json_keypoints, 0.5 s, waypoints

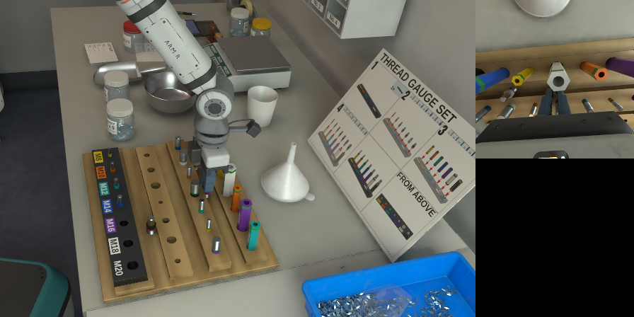R 656 46 47, 0 0 -100, 37 -93 0, 10. Base. Camera 694 -756 782, 2 77 -63, 99 6 10
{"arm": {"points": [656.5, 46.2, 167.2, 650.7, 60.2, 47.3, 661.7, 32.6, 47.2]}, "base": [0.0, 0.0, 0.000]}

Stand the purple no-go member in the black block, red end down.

{"arm": {"points": [649.4, 40.2, 233.4, 645.5, 50.0, 113.4, 653.1, 30.9, 113.4]}, "base": [0.1, 0.0, 0.000]}
